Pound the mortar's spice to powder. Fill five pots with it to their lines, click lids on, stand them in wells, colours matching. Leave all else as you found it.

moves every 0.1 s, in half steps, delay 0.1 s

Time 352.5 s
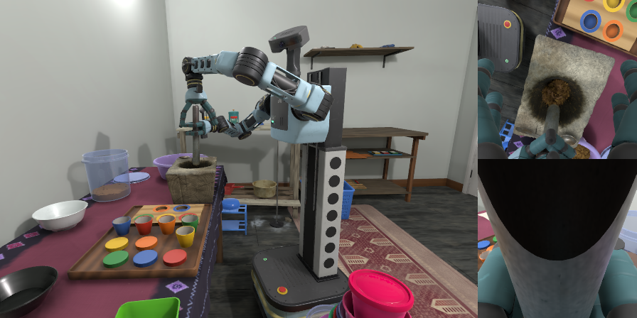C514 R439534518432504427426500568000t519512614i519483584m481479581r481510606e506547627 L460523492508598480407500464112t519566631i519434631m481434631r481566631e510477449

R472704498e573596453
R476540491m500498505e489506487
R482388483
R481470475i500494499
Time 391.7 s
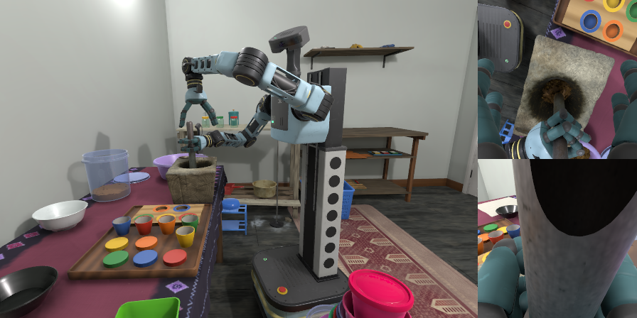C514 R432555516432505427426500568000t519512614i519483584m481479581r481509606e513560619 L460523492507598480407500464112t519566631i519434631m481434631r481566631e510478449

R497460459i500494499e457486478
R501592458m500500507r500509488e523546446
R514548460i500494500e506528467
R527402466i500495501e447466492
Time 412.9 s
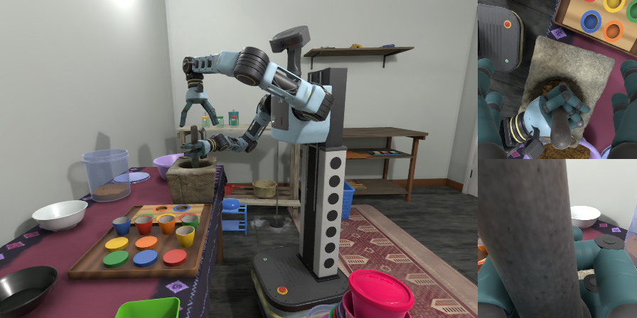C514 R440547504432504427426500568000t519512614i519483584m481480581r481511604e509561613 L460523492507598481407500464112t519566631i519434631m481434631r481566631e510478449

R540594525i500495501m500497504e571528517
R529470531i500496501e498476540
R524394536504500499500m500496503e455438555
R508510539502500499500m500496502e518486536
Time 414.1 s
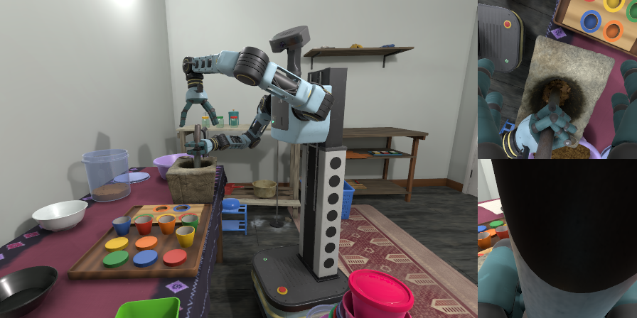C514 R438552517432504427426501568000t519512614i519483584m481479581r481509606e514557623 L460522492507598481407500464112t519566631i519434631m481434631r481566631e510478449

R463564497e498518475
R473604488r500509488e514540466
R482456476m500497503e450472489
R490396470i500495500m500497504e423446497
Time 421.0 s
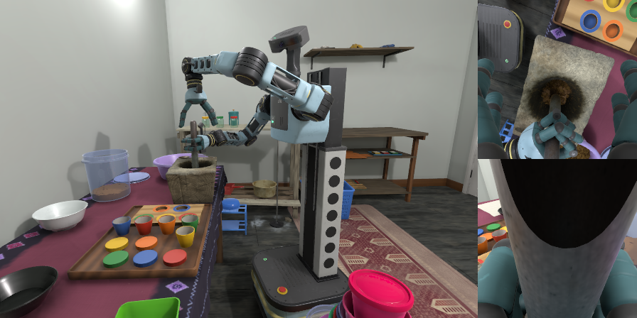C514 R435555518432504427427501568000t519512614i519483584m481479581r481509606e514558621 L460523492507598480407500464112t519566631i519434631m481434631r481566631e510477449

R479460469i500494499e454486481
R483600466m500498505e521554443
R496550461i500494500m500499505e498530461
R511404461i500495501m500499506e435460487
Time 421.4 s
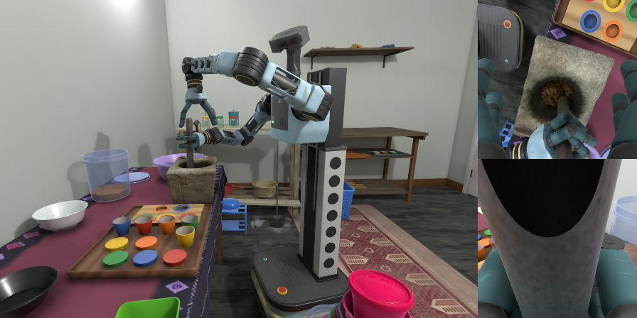C514 R431555513432505427426501568000t519512614i519483584m481479581r481510605e510560616 L460523492508598480407500464112t519566631i519434631m481434631r481566631e510478449

R516456459i500494499r500509488e465488484
R521592460e537550452
R529548467i500495501m500498505e517528476
R539402477e454464502
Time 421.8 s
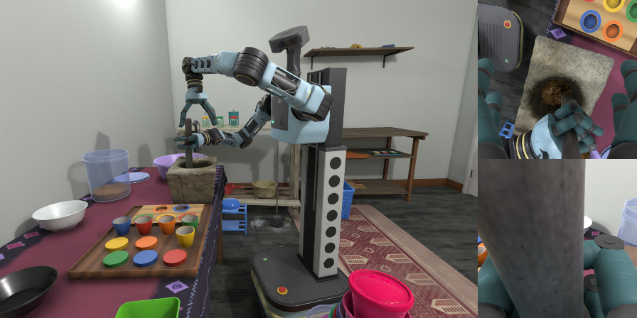C514 R432555506432505427427500568000t519512614i519483584m481480581r481510605e509562611 L460523492507598480407500464112t519566631i519434631m481434631r481566631e510478449

R543456484i500494499r500508488e487488506
R547592489e566546483
R546546500i500494501e538522507
R546398512i500495501m500498504e462456531
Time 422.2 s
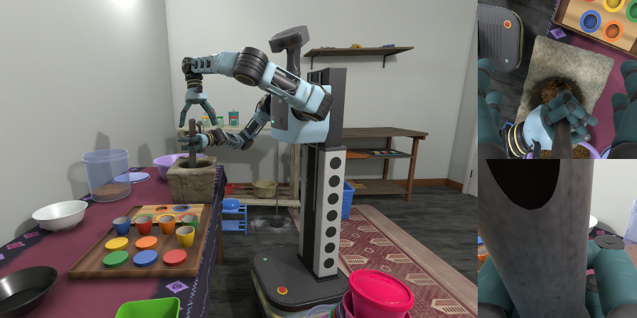C514 R438555504432504427427500568000t519512614i519483584m481480581r481510604e513564611 L460523492508598480407500464112t519566631i519434631m481434631r481566631e510478449

R538456521e495478537
R538592526i500496501m500497504e572528515
R527544531m500497503e536502535
R519374534e439426553
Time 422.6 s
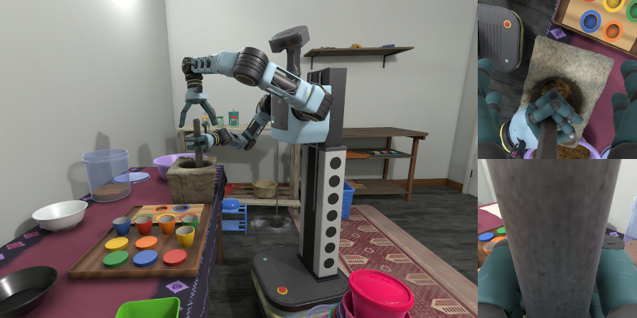C514 R444555507432504427427500568000t519512614i519483584m481480581r481510604e517564615 L460523492508598481407500464112t519566631i519434631m481434631r481566631e510478449

R511318528504500499500m500496503e401402553
R511362515m500496502e423424535
Re463462516
Re485482507
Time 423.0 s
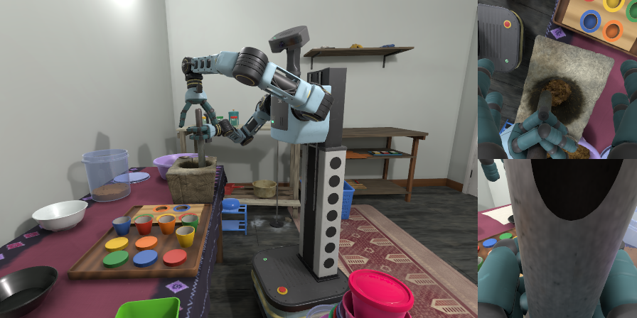C514 R445534511432505427427500568000t519512614i519483584m481480581r481510604e506552622 L459523492508598480407500464112t519566631i519434631m481434631r481566631e510478449

Re489490504
Re490492503
Re490492503
Re490492503
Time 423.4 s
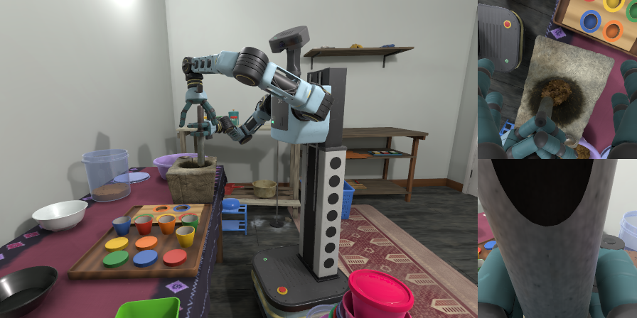C514 R445533511432504426426500568000t519512614i519483584m481480581r481510604e505552622 L459523492508598480407500464112t519566631i519434631m481434631r481566631e510478449

R504508501e497496505
R499612511e558538504
R497726522e627584484
R493644530e575538510
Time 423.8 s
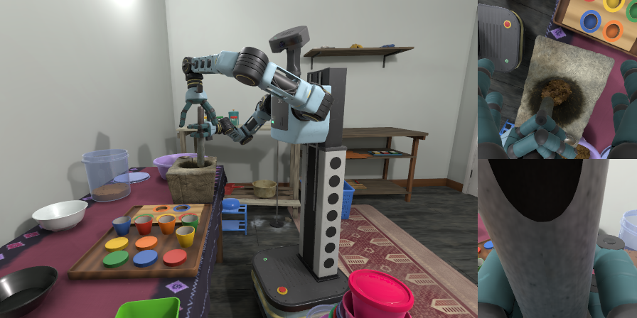C514 R445541512432504427426500568000t519512614i519483584m481480581r481510604e514559621 L460523492507598481407500464112t519566631i519434631m481434631r481566631e510478449

R490438528e455436542
R482416529m500496502r500509488e430422550
R473558526e506498506
R475622519e536530488
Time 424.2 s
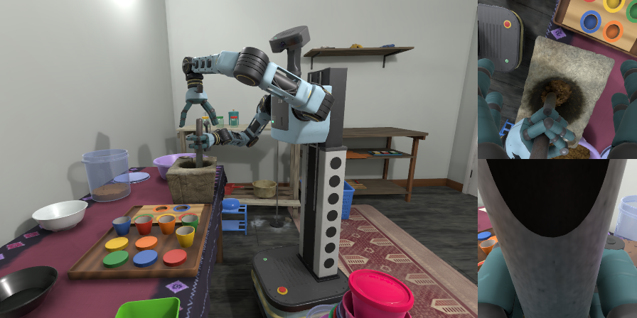C514 R441545517432504426426500568000t519512614i519483584m481479581r481510605e513555625 L459523492508598481407500464112t519566631i519434631m481434631r481566631e510478449

R474492504m500497503e465470509
R476382497m500497504r500509488e411420524
R466480492r500509488e462486493
R470608486r500509488e525550452
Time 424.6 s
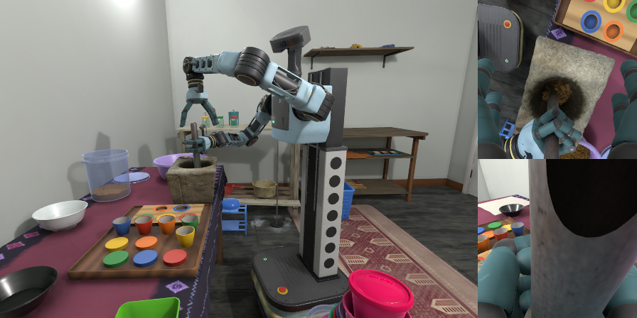C514 R436545517432504427427500568000t519512614i519483584m481479581r481510605e509553624 L459523492508598480407500464112t519566631i519434631m481434631r481566631e510478449

R480546477e492520469
R490388470m500498504e421440496
R493446465i500494499m500498505e446472488
R495592459e518546446
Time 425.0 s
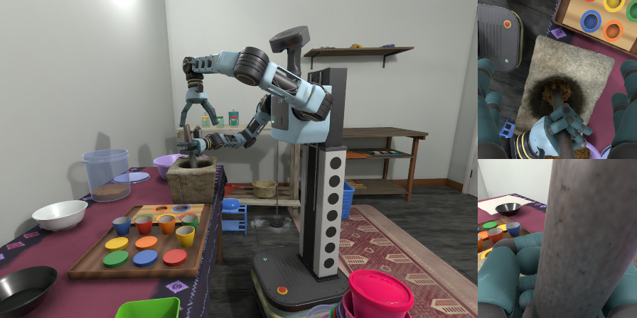C514 R431546514432504427427500568000t519512614i519483584m481479581r481510605e505554619 L460523492507598480407500464112t519566631i519434631m481434631r481566631e510477449

R508564460i500495501m500498505e509534462
R522408464e444462491
R529444466i500494499r500509488e467482494
R533586466m500499506e547550462
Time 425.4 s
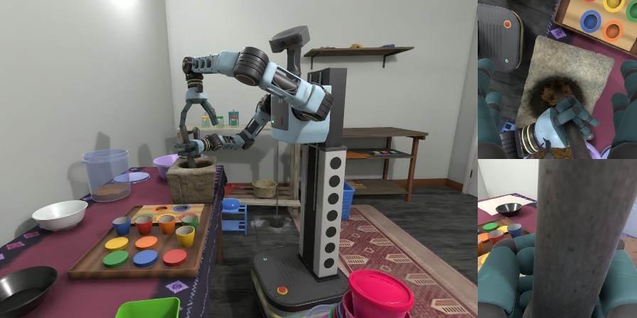C514 R431546507432504427427500568000t519512614i519483584m481480581r481510605e503556614 L459523492508598480407500464112t519566631i519434631m481434631r481566631e510477449

R541560476i500494500e532536481
R547402489i500495501m500498505e462464512
R546444498i500494499m500498505r500508488e484478522
R547588502e568538497
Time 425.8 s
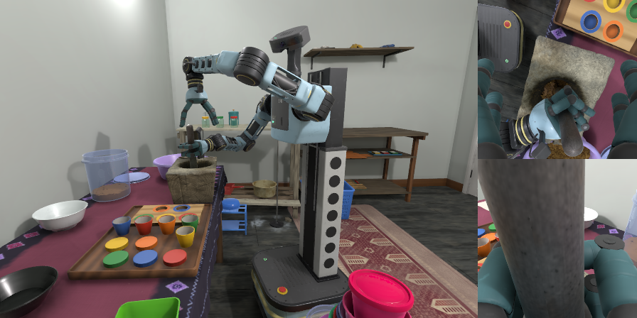C514 R437546504432504427427500568000t519512614i519483584m481480581r481511604e505558613 L460523492508598480407500464112t519566631i519434631m481434631r481566631e510477449

R544562513i500495501e545520517
R539402523m500497504e463450541
R531438532i500496501m500497503e480460548
R525588532m500496503e569522518
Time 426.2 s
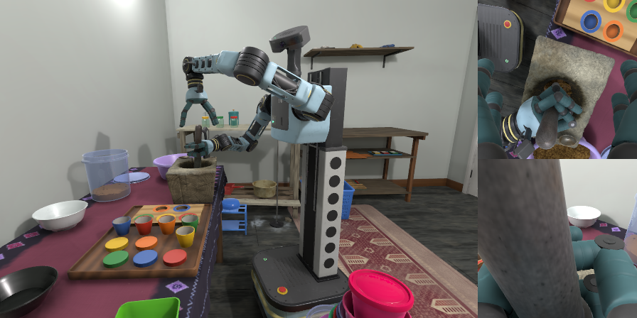C514 R443546506432504427427500568000t519512614i519483584m481480581r481511604e509558617 L460523492507598481407500464112t519566631i519434631m481434631r481566631e510478449

R518580536m500496502e553512529
R508410537e458434551
R496416541m500495501e451432558
R487564538e536508514
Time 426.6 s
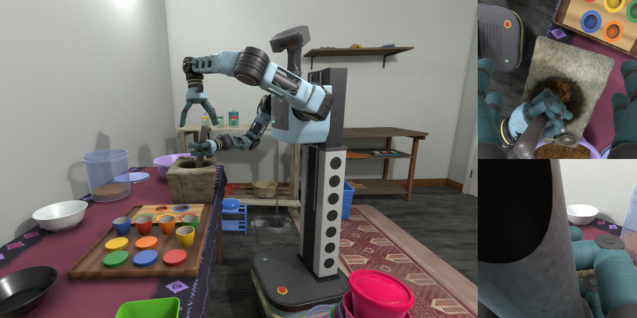C514 R444547512432504427427500568000t519512614i519483584m481479581r481510605e511556623 L460523492507598481407500464112t519566631i519434631m481434631r481566631e510478449

R487612531m500496502e551524507
R484470522e469456529
R480380517m500496503r500509488e415406544
R465490515m500497503r500509488e469472514
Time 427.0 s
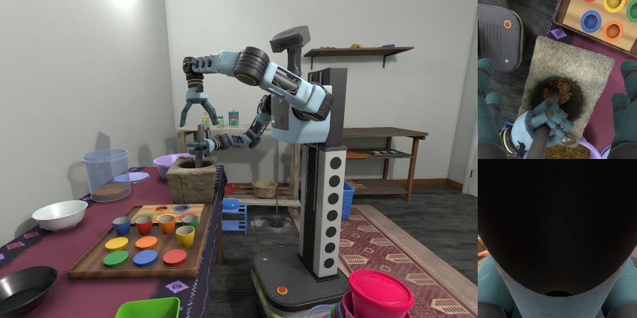C514 R441551516432504426426500568000t519512614i519483584m481479581r481509606e512554625 L460522491507598481407500464112t519566631i519434631m481434631r481566631e510478449

R468618510r500509488e538546469
R474550498m500498504e500518481
R477384488m500498505e427444502
R476428478i500494499e445472492
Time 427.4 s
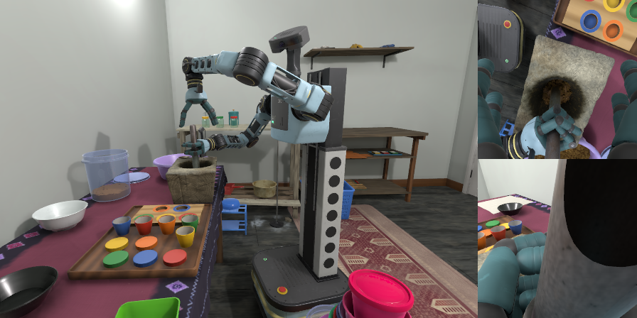C514 R436554518432505426426500568000t519512614i519483584m481479581r481509606e511556623 L460522492507598480407500464112t519566631i519434631m481434631r481566631e510478449

R474584473m500499506e518550444
R488590468i500494500e519552450
R497426465i500495501e446474482
R506420460i500494500m500499506e444472489
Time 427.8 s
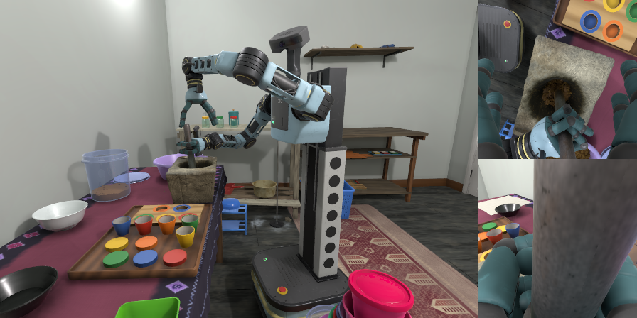C514 R431555513433505426426500568000t519512614i519483584m481479581r481510605e509559617 L460522492507598480407500464112t519566631i519434631m481434631r481566631e510478449

R507566458i500494499e518538450
R521584462e527542460
R532424469503500497500i500495501r500509488e461476489
R540420474i500494499m500499505e465476503
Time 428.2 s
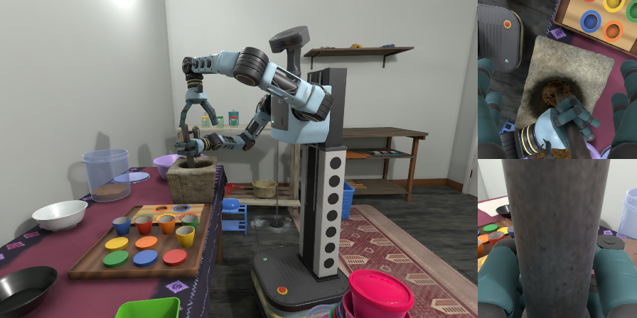C514 R432555507432506427427500568000t519512614i519483584m481480581r481510604e508561612 L460522492507598480407500464112t519566631i519434631m481434631r481566631e510478449

R539566477m500498505e548540474
R546584485e553540489
R544416500i500495501m500497504e472472517
R538318507i500494500r500508488e416428533
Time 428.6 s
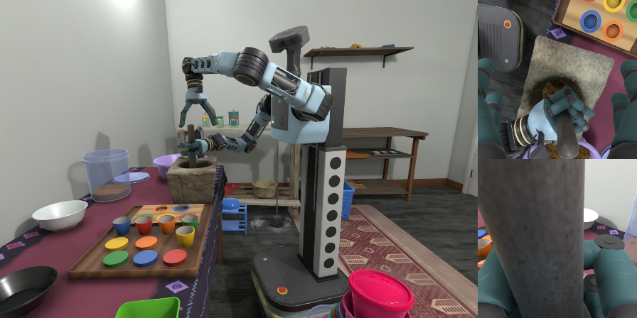C514 R438555504432506427427500568000t519512614i519483584m481480581r481511604e511563611 L460522492507598480407500464112t519566631i519434631m481434631r481566631e510478449

R527338506502498499500e420432526
Ri500495501m500497503e456460514
Ri500496501e482480508
Rm500496502e489490504
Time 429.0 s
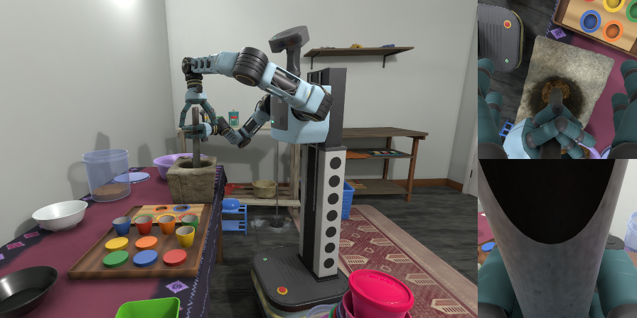C514 R441534505432505427426500568000t519512614i519483584m481480581r481511604e502556613 L460523492508598480407500464112t519566631i519434631m481434631r481566631e510477449

R504490499e489492504
Rm500495501e490492503
Re489490504
Rm500495500e491490505
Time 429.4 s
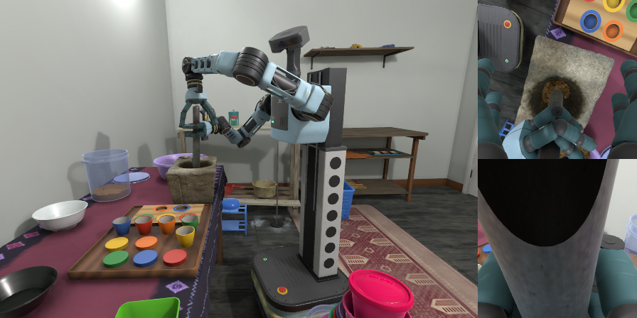C514 R441533505433505426426500568000t519512614i519483584m481480581r481510605e502556613 L459523492508598480407500464112t519566631i519434631m481434631r481566631e510478449

Rm500495500e491490505
Re490492503
R506536500e513510506
R513660506503502497500m500495500e592562498
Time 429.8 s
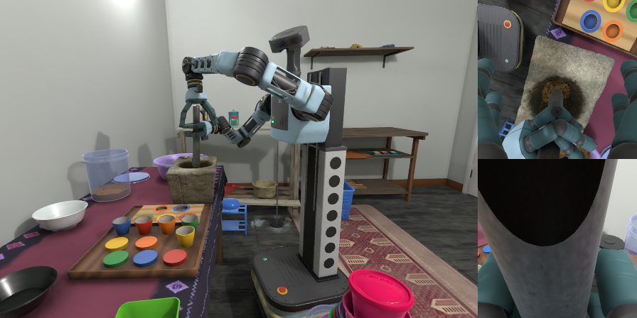C514 R441533505433504426426500567000t519512614i519483584m481479581r481510605e503556614 L460523492508598480407500464112t519566631i519434631m481434631r481566631e510477449

R525712513e628578494
R528556527e543510528
R530406534505498496500m500495501e460444553
R517482539e500474546
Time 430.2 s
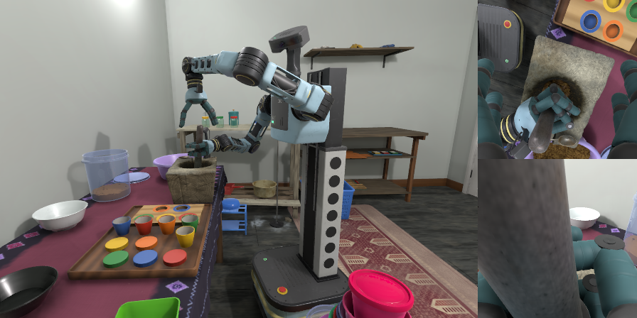C514 R444552508432504427427500568000t519512614i519483584m481479581r481510605e514562616 L460522492507598481407500464112t519566631i519434631m481434631r481566631e510477449

R512608538e567518518
R501536535m500496502e517486534
R494388533e431420554
R479454534m500497503r500509488e459450543
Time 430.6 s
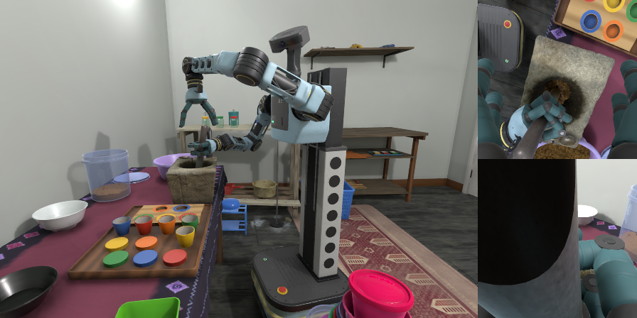C514 R445553513433504426426500567000t519512614i519483584m481479581r481509605e517560621 L460522492507598481407500464112t519566631i519434631m481434631r481566631e510478449

R476600531e537518498
R477582520m500498504e521512501
R477414507m500498505e431434526
R474404504507502496500m500498505r500509488e416426531
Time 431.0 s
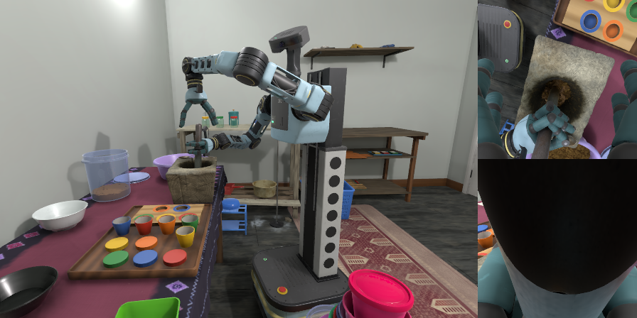C514 R440554517433504426426501567000t519512614i519483584m481479582r481509607e516558623 L460522492507598480407500464112t519566631i519434631m481434631r481566631e510478449

R462548500e489506485
R470608493r500509488e517536467
R479476480m500499506e455476489
R489376472i500495501e413436505
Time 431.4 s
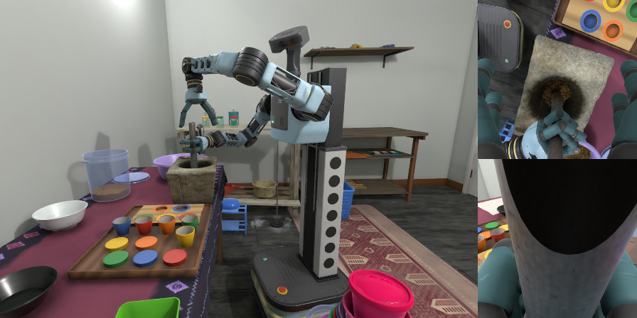C514 R434555517432505426426500568000t519512614i519483584m481479581r481509606e512557621 L460522492507598480407500464112t519566631i519434631m481434631r481566631e510477449

R488458468i500494499e458488482
R490616470e537562444
R498612469i500495501r500509488e538560450
R509432468m500498505e455476485
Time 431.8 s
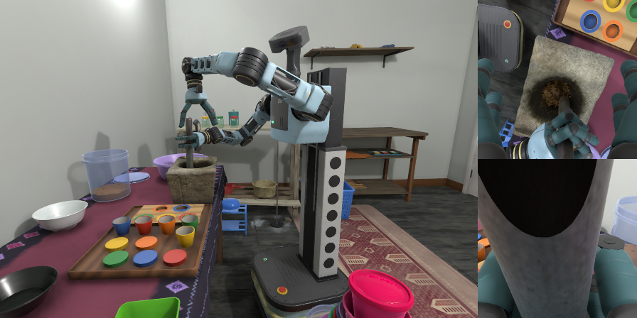C514 R431554512433505426426500568000t519512614i519483584m481480581r481510605e510561615 L460523492507598480407500464112t519566631i519434631m481434631r481566631e510478449

R520392464i500494499e437456499
R521532462r500509488e514528466
R531594467e543550465
R539454477i500495501e480490496
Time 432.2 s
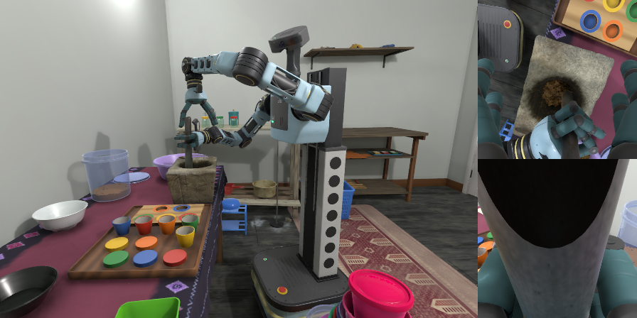C514 R432552506432506427426500568000t519512614i519483584m481480581r481510605e509562611 L459523492508598480407500464112t519566631i519434631m481434631r481566631e510478449

R544410488i500494499m500498505e463466514
R543542490e541524495
R546598500m500497504e566540498
R544452511i500495501m500497503e492482526
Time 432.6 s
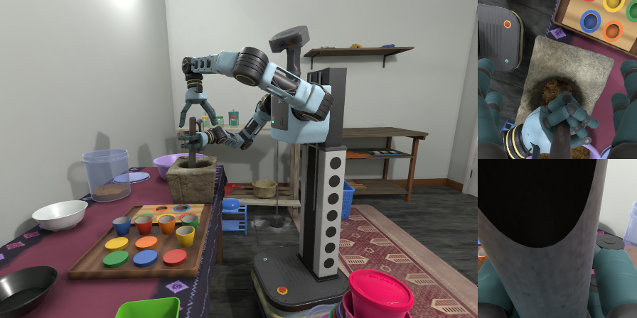C514 R438553504432506427427500568000t519512614i519483584m481480581r481511605e512564611 L459523492508598480407500464112t519566631i519434631m481434631r481566631e510478449

R541404523i500496501m500496503e464454545
R532526528500500500500m500496502e538504528
R529606533503500497500e574526522
R518472536m500495501e493468544
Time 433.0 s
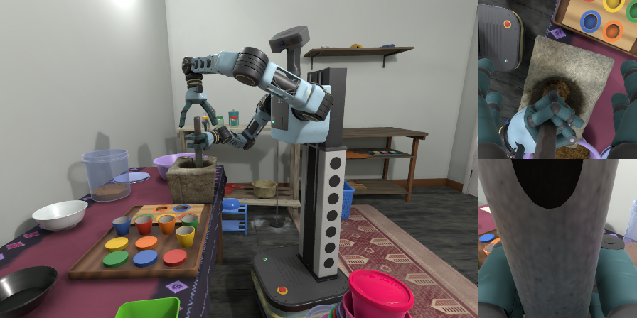C514 R443552507432505427427500568000t519512614i519483584m481480581r481511605e516563615 L459523492508598481407500464112t519566631i519434631m481434631r481566631e510478449

R510400539e449432558
R496512539e513484534
R495612537e562522511
R489514531e501478529
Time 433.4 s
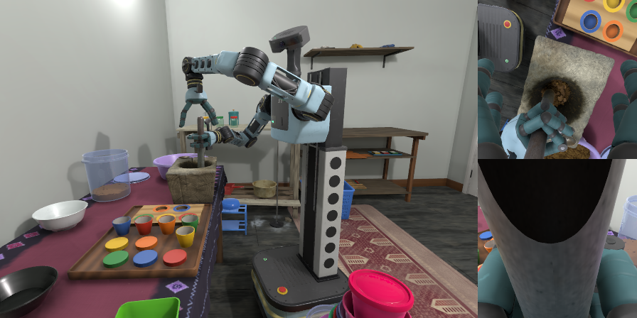C514 R444551513432505427427500568000t519512614i519483584m481480581r481510605e518561621 L459523492508598481407500464112t519566631i519434631m481434631r481566631e510478449

R485380526r500509488e419410549
R470466524m500495501r500509488e459458528
R467602521r500509488e529526484
R471562507m500496502e504510492
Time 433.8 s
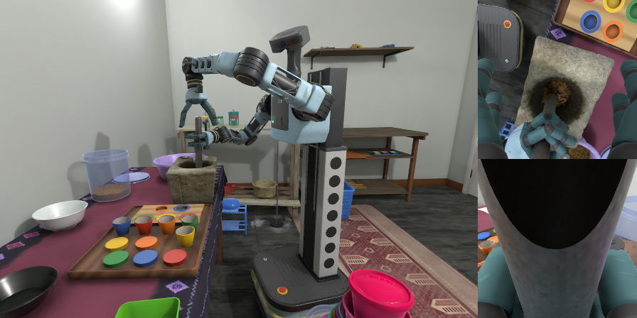C514 R440548517432505427427500568000t519512614i519483584m481479581r481509606e515557624 L459523492508598480407500464112t519566631i519434631m481434631r481566631e510478449

R473394496e428440511
R477396488i500494500m500497503r500509488e429450508
R476516485i500494499e490514476
R482658483m500498504r500509488e553574443
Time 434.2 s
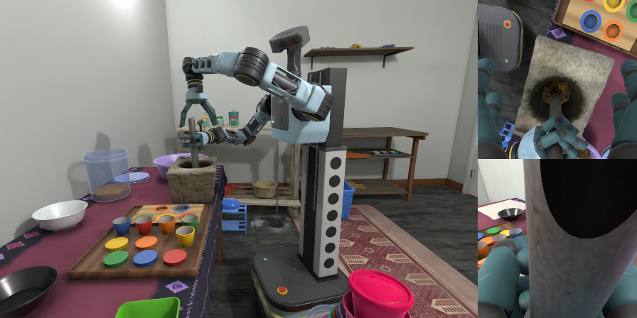C514 R434543517432505427427500568000t519512614i519483584m481479581r481509606e509554622 L459523492508598480407500464112t519566631i519434631m481434631r481566631e510478449

R488550475i500495501m500498505e502528468
R494384468i500496501e421446496
R498436461i500494499m500499506e446474488
R501580458r500509488e519542450
